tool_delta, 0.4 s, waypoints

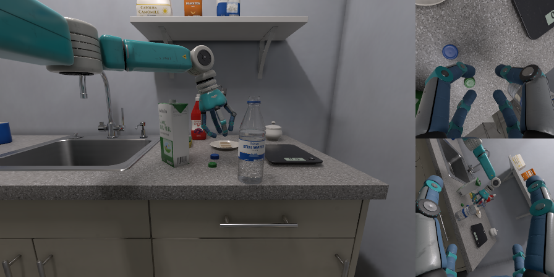R 230 -111 38, -59 7 80, 76 -26 59, 126, tips 0 -73 123, 72 0 123, 0 72 123, -72 0 123. L 44 102 570, 33 94 6, 92 -33 21, 40, tips 0 28 123, 26 0 123, 0 -26 123, -26 0 123. Camera 210, 0 22 98, 100 0 0

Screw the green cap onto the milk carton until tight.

R500500500500500500500 L486467510534510448504t500501500i502500501m500497501r497500501
